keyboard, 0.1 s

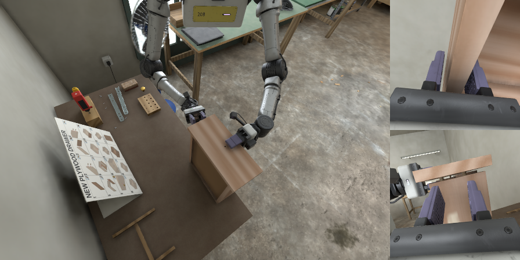R 51 647 454, 24 -50 -84, -95 6 -31, 38. L 162 605 312, -84 0 -54, 0 100 0, 33. Base. Camera 1700, 4 85 53, 100 -5 0

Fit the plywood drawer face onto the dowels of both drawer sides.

L> z5
